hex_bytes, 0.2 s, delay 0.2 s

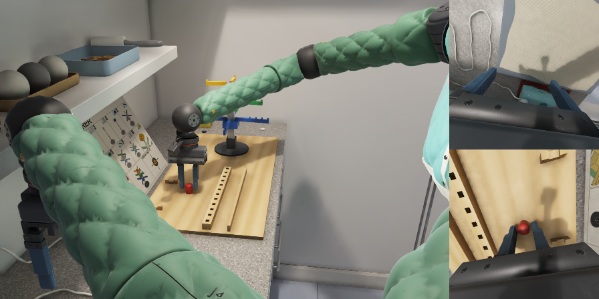R -123 602 1124, -2 99 -13, -99 1 17, 31. L -251 398 523, 0 100 0, -14 0 -99, 110. Base. Camera 642, -1 40 92, 100 2 0

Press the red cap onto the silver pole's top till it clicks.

7F78027EC800800800FFF800800800800800800000800800800
